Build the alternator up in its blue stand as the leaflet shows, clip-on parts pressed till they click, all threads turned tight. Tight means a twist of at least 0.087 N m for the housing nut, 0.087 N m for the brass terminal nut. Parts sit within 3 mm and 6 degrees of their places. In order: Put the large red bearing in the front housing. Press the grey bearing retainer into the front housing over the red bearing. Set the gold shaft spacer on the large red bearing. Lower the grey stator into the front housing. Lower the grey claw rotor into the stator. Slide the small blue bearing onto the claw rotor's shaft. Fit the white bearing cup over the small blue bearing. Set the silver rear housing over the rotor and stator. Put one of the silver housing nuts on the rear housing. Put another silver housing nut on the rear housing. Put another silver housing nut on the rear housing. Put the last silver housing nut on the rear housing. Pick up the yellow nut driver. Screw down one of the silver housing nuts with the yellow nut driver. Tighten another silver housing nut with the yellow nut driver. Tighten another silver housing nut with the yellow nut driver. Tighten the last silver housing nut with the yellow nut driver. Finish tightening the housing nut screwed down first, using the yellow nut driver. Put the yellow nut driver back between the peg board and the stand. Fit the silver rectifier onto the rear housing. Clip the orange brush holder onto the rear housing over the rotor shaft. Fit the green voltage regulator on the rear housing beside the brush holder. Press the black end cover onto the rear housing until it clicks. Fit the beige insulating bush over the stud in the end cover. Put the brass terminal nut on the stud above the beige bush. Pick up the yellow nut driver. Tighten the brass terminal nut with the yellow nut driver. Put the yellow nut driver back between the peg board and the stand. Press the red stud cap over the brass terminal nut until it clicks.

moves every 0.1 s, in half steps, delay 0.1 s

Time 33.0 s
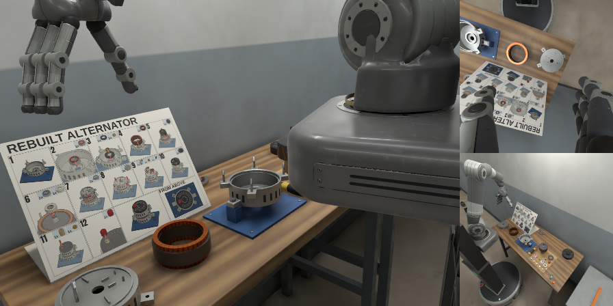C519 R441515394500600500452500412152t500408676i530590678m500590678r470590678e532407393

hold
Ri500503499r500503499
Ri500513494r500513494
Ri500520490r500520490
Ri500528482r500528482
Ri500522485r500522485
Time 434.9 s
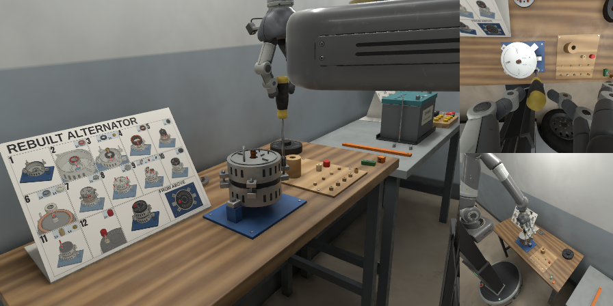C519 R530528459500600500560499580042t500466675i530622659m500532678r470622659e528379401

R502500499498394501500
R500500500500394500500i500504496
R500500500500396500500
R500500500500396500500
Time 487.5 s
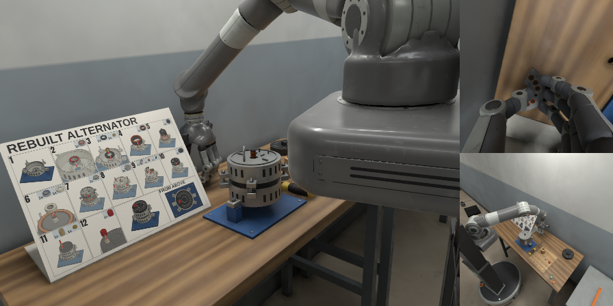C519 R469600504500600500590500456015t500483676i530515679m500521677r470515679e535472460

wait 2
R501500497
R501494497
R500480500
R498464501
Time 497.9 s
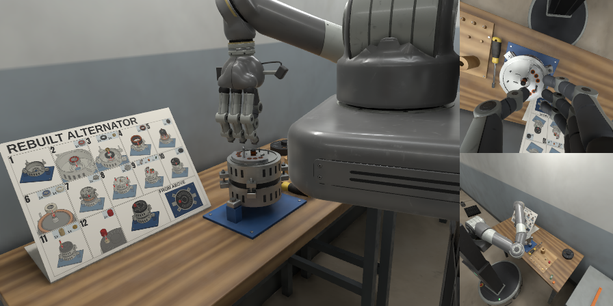C519 R506550448500600500454500411022t500475676i530520678m500520678r470521678e597519454

R500450500e497450509
R500464500
R500478500
hold
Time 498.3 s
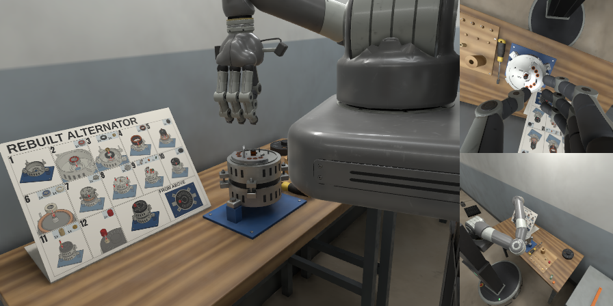C519 R506539448500600500454500411020t500477676i530520678m500520678r470521678e597507456

R500498500
hold
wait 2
R500500500500502500500
R500500500502506499500
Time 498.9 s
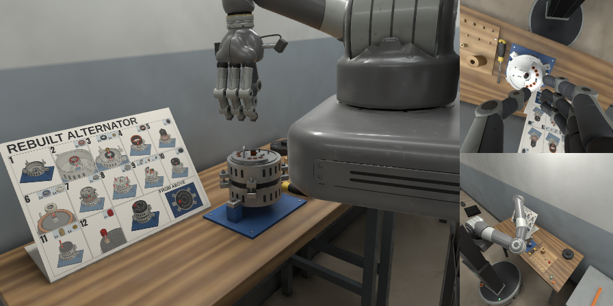C519 R506538448500600500454500411020t500477676i530520678m500520678r470521678e597507456

R499502503502510499500
R499502503504512499500
R499502504503516497500e503474501
R499502504505520496500
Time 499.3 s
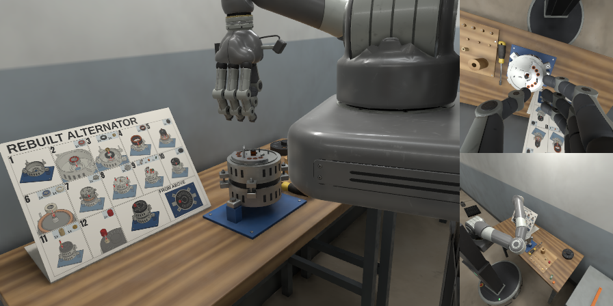C519 R506538448501600502448502414020t500477676i530520678m500520678r470521678e597506456

R498504507506522498500e502468499
R497504509508524499500
R497506511508528499500e506466498
R497506511509532501500e505460496
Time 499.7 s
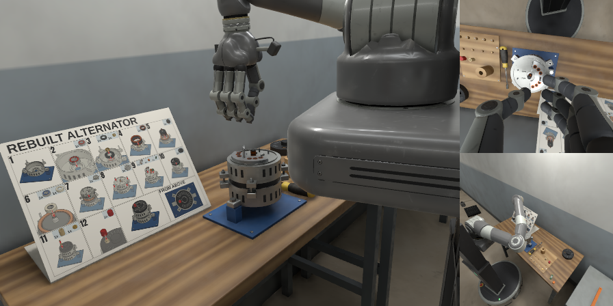C519 R506539450504600506434507425020t500477676i530520678m500520678r470521678e597498456

R497506516511534503500e506452494
R497506518513536502500e504450494
R496508520514536504500e504448492
R495508525516536505500e501446491
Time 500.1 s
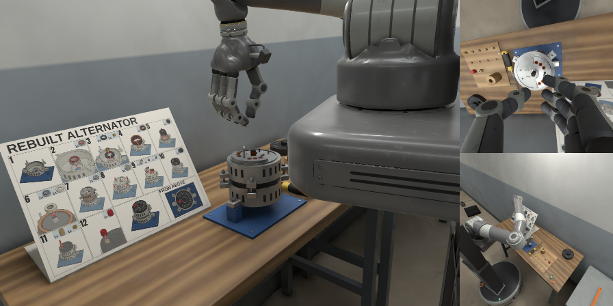C519 R505541453506599513417512446020t500477676i530520678m500520678r470521678e598487455

R497506528518538509500e500446487
R497506530518540511500e504448486
R497506535519538513500e501442483
R497504537521536514500e500436479
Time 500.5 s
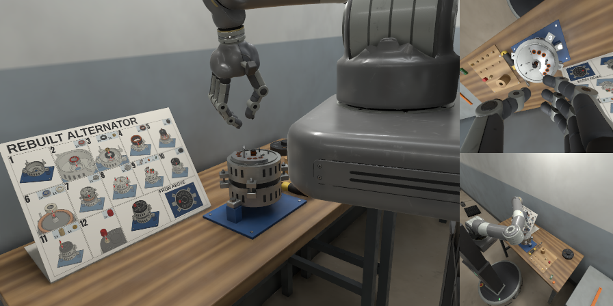C519 R504543460506597525404513475020t500477676i530520678m500520678r470521678e598475453

R498502539522536516500e497438478
R499502542521536518500e496440476
R500500546521534518500e496438474
R500496546523530520500e493438471
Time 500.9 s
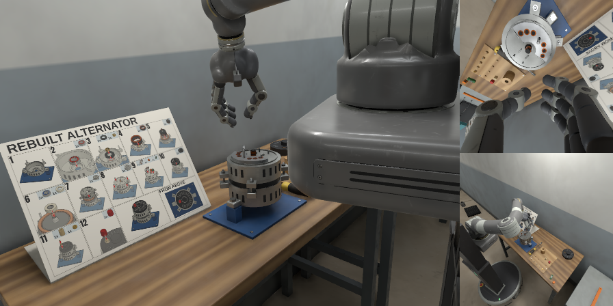C519 R503543469505592538400503505020t500477676i530520678m500520678r470521678e597460449

R500494546522528522500e491438467
R502492546520526523500e491438465
R502488546520522523500e488440464
R503486543520520523500e488442462
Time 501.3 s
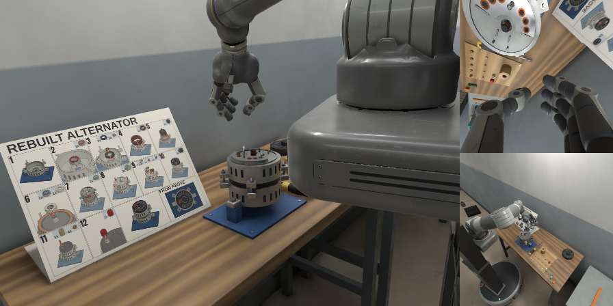C519 R503542482501584554406482528020t500477676i530520678m500520678r470521678e593442440

R505484541518518524500e487444460
R506484538516514522500e484446459
R509484535514512523500e482448457
R508482531513510521500e481450456
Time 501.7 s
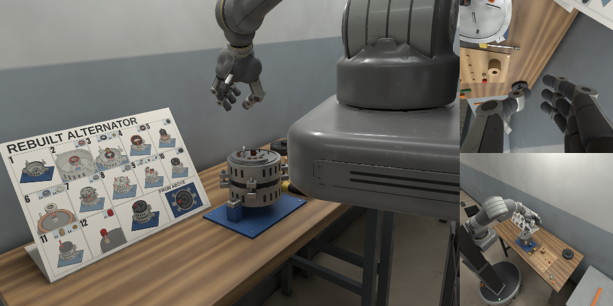C519 R504539490496577564414465536020t500477676i530520678m500520678r470521678e590433433

R509482527511508520500e479454456
R509482522508508518500e479456456
R513482519506506517500e478460459
R514484517505504515500e478464459
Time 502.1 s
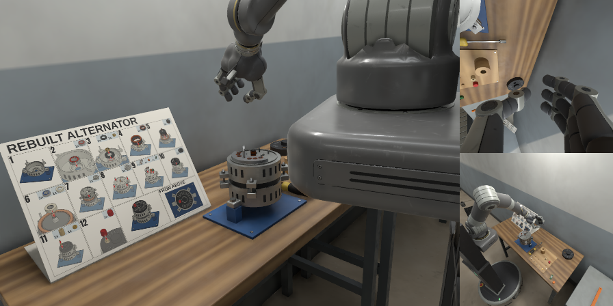C519 R506535497489570570423449539020t500477676i530520678m500520678r470521678e585422424

R513486513502504514500e476468459
R514488510502504512500e477470461
R515488508501504510500e477472463
R514488504499502509500e479476467
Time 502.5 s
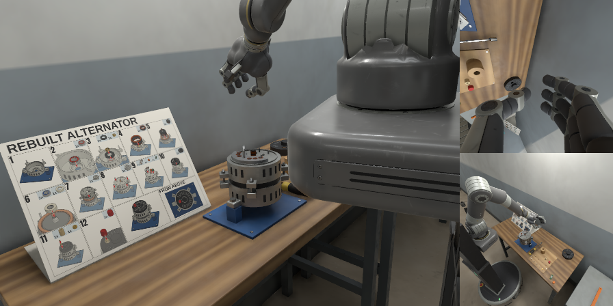C519 R509532500484567573431440540020t500477676i530520678m500520678r470521678e580415415

R513488502498502507500e481478468
R513492502498502507500e482482470
R513494502498502507500e483486474
R513492500499504504500e484486478
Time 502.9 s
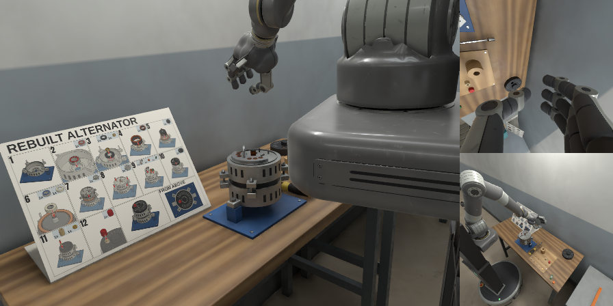C519 R512529501481567572435436542020t500477676i530520678m500520678r470521678e575410408

R512494498499504503500e485488480
R510496499497502503500e488492483
R508496499e492494488
R506496500e493496492
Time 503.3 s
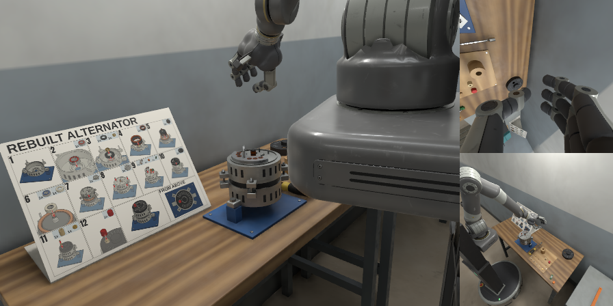C519 R515528501481567571438435545020t500477676i530520678m500520678r470521678e572407402

Re496498495
R500500500
hold
hold
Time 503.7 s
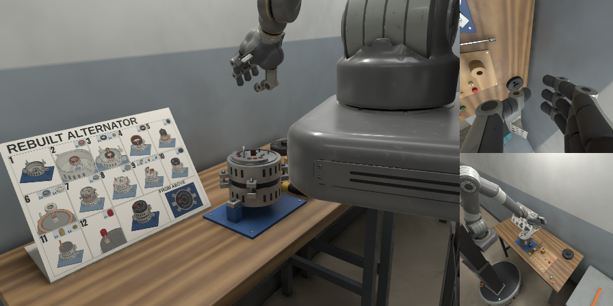C519 R515528500481567571438435545020t500477676i530520678m500520678r470521678e571407402

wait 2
R501500502499500503500
R502502508
R502504514497500503500e498502507
R504506520496500506500e499504509
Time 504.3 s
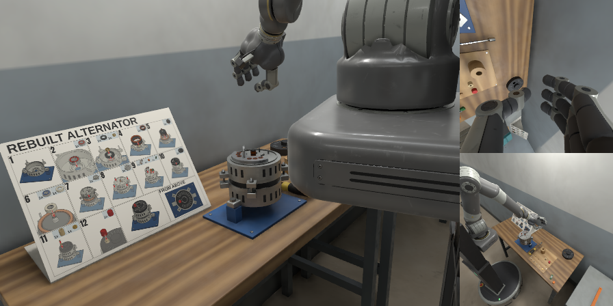C519 R515528502479568570440435546020t500477676i530520678m500520678r470521678e572408403

R509506527494498506500e505506515
R514508531492498507500e508508518
R520514536490498508500e509512522
R525518538489496506500e509514527
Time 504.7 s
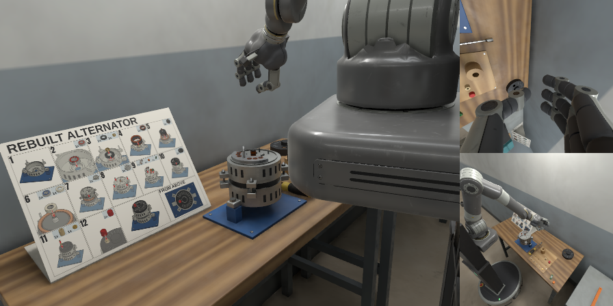C519 R518530508476571567442434549020t500477676i530520678m500520678r470521678e573409406

R532520540487496506500e509514529
R540526539485498505500
R550532538484498503500
R557534534484496501500
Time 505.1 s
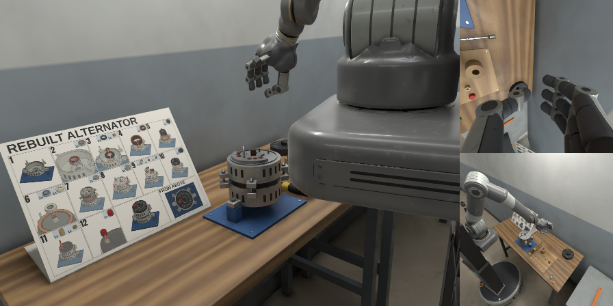C519 R525536517471576558443438554020t500477676i530520678m500520678r470521678e574412412

R569538530483496499500
R578542525480498496500
R584544519479498494500
R590542511479498492500
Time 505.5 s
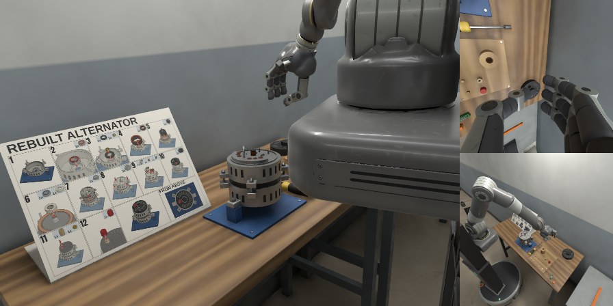C519 R543546523471585544440448561020t500477676i530520678m500520678r470521678e575419423

R600540503475500489500
R600536497475500487500
R599532493477500487500
R599526489476502485500
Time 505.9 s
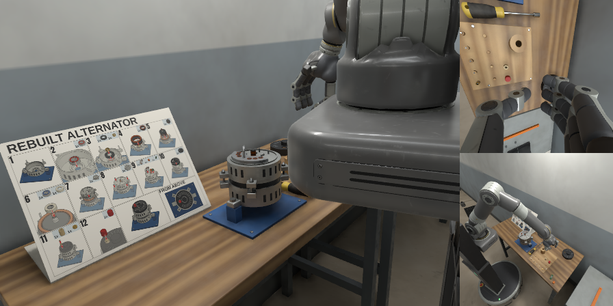C519 R566555523479594527436465569020t500477676i530520678m500520678r470521678e575424430

R598520483476502485500
R589512482478502484500e485520526
R580506482480504483500e480518523
R570502483482504485500e485516520
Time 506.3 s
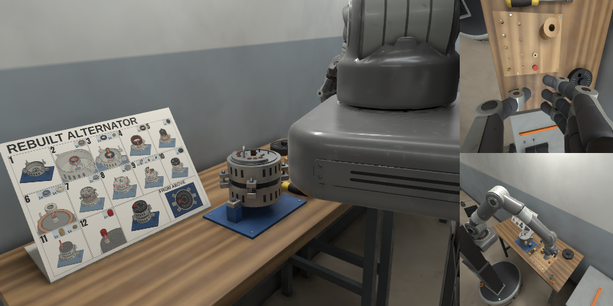C519 R587558518490599511435485575020t500477676i530520678m500520678r470521678e573429436

R562498484486502488500e488514516
R551496488488502489500
R539496490491504490500
R525496492494502494500
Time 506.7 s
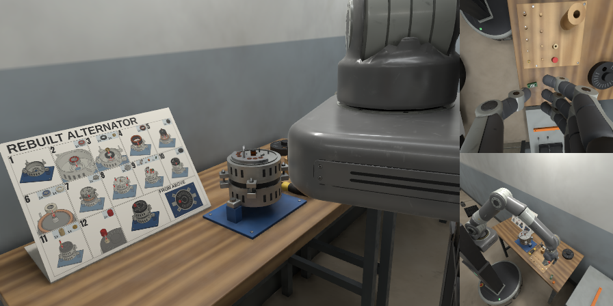C519 R598558516497600503436496577020t500477676i530520678m500520678r470521678e572431438

R511498496496500495500
hold
R500500500
hold
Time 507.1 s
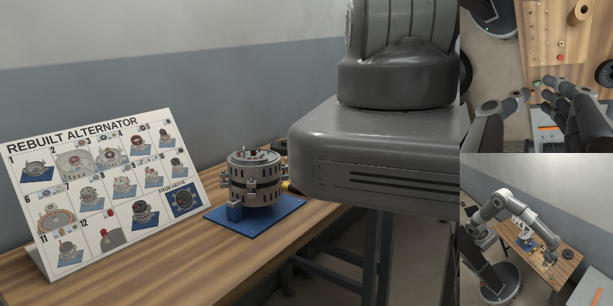C519 R600557515500600500436500577020t500477676i530520678m500520678r470521678e571432439

hold
Rt500499500i500502501m500501500r500501501
Rt500488504i500519505m500512503r500515504
Rt500465507i500555504m500535506r500543506
Rt500447505i500584489m500554503r500577494
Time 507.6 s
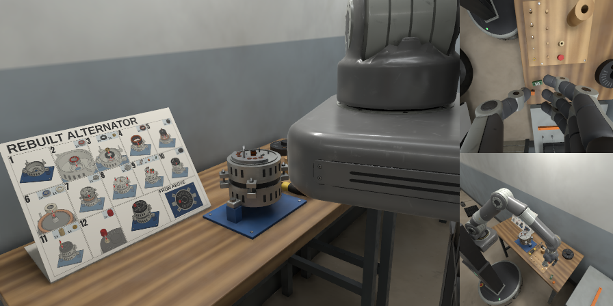C519 R601557515500600500436500577024t500476676i530524680m500522679r470524679e571432439

Rt500442497i500577480m500556497r500580482
Rt500459494i500547481m500540494r500554481
Rt500476494i500520488r500524487
Rt500487495i500514489r500514489
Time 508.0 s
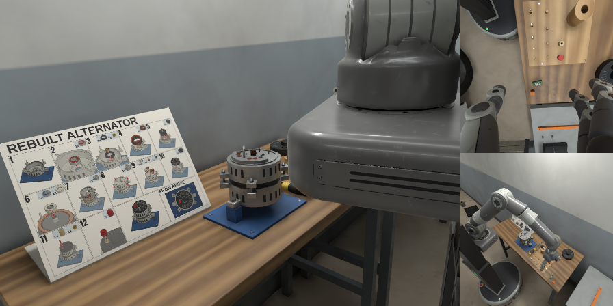C519 R601557515500600500436500577141t500419680i530611668m500583681r470608670e571432439

Rm500502499r500512490
Rt500502498m500496499
Rt500511499m500488499
Rt500512500
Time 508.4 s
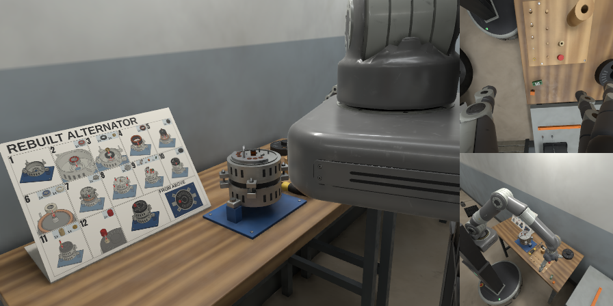C519 R601557515500600500436500577152t500408676i530624658m500589679r470623658e571432439

Rt500511500m500489500
Rt500508500m500489500
Rt500507500m500488500
Rt500506500m500489500
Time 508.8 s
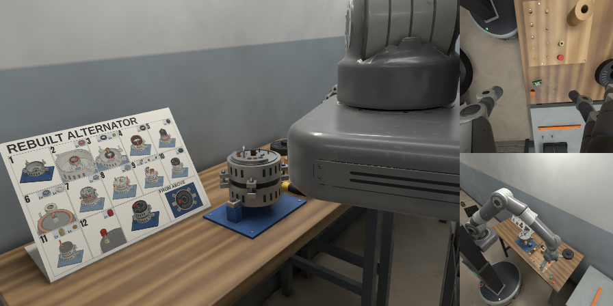C519 R601557515500600500436500577129t500422676i530625657m500574678r470624657e571432439

Rt500506500m500489500
Rt500507500m500488500
Rt500508499m500488500
Rt500508499m500488500
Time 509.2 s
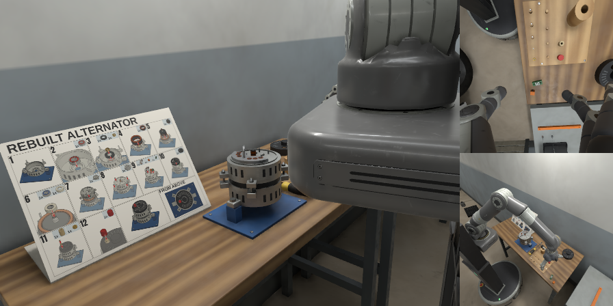C519 R601557515500600500436500577108t500429677i530625657m500560678r470624657e571432439

Rt500509500m500488500
R500498500t500509500m500488500
Rt500509500m500488500
Rt500510500m500488500
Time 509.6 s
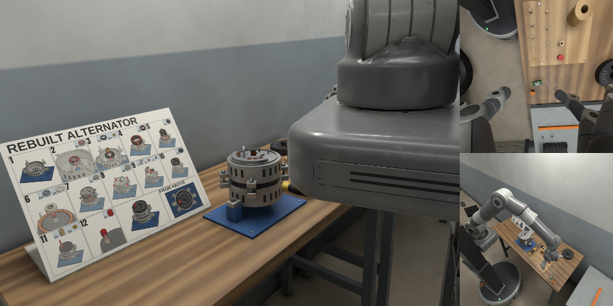C519 R601557515500600500436500577084t500438676i530625657m500546678r470624657e571432439

Rt500510500m500488500
Rt500510500m500489500
Rt500511500m500495500
Rt500512500m500496500
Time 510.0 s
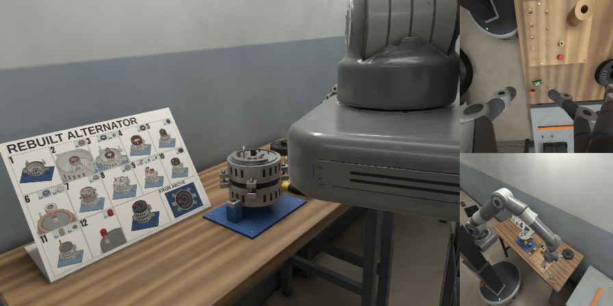C519 R601557515500600500436500577059t500449676i530625657m500532678r470624657e571432439

Rt500512500
Rt500512500m500498500
Rt500504500
Rt500509498i500497503m500485496r500497503
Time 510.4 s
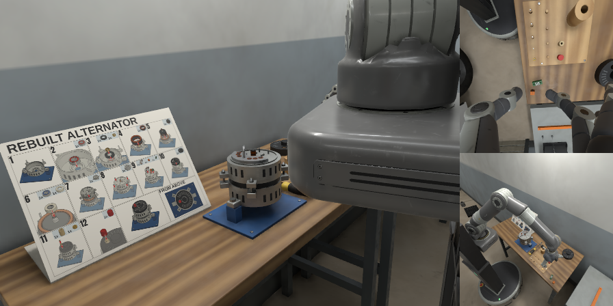C519 R601557515500600500436500577043t500462676i530625657m500528678r470624657e571432439

Rt500505500i500501500m500499500r500501500
Rt500505500
Ri500501499m500507502r500501499
Rt500502500
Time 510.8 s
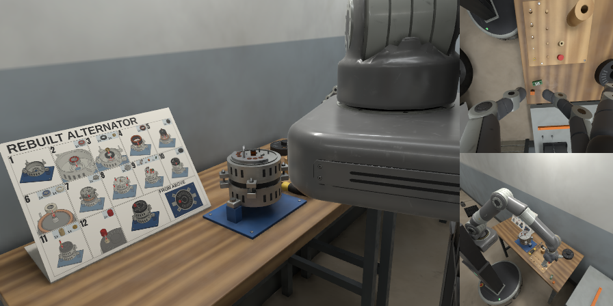C519 R601557515500600500436500577032t500468676i530625657m500524677r470625657e571432439

hold
Rr500503497
R503502501r500503497
R505506503
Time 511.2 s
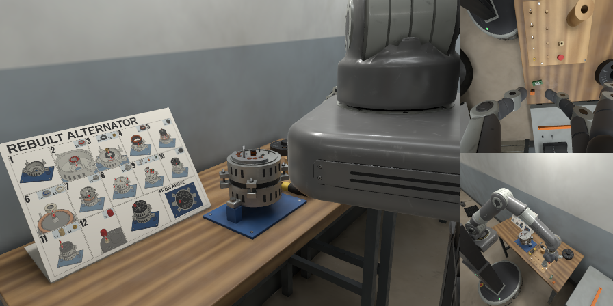C519 R601557515500600500436500577034t500470676i530623658m500527678r470622659e571432439

R508508504
R508510504
R508512506
R511514507r500504496
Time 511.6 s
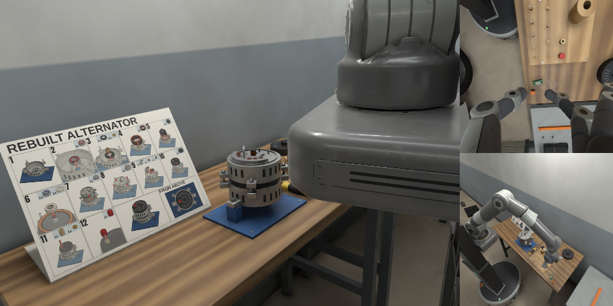C519 R602559516500600500436500577034t500470676i530623658m500527678r470622659e572433440

R513518508
R513522508
R516522510
R518526511
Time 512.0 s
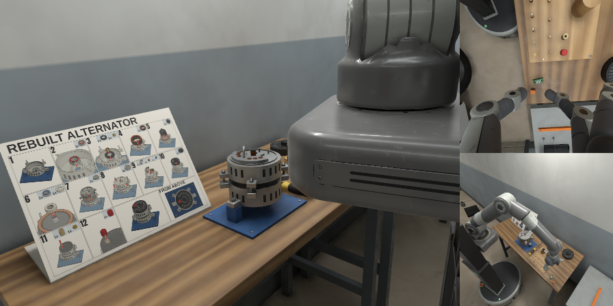C519 R605564518500600500436500577034t500470676i530623658m500527678r470622659e574437443

R519530513
R519530513
R521530512500500500500
R521530512
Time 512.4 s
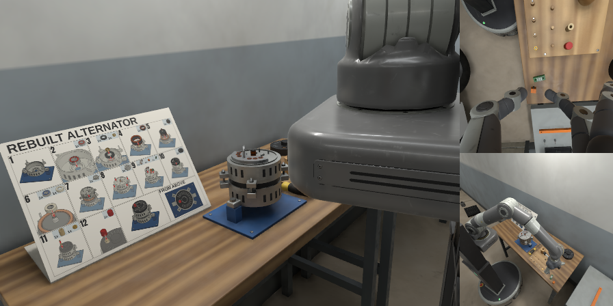C519 R610571521500600500436500577034t500470676i530623658m500527678r470622659e578445447

R521532512
R519532513
R519532513
R519530513
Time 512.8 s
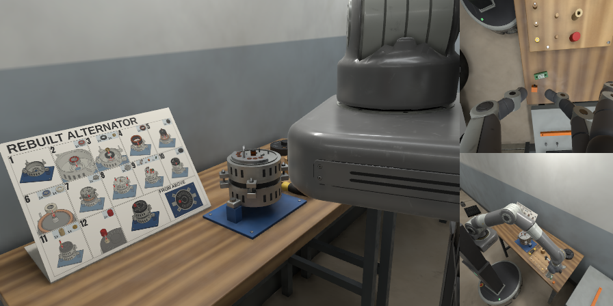C519 R614577524500600499436500577034t500470676i530623658m500527678r470622659e580450450

R519530513
R518530511
R516528510
R514526510
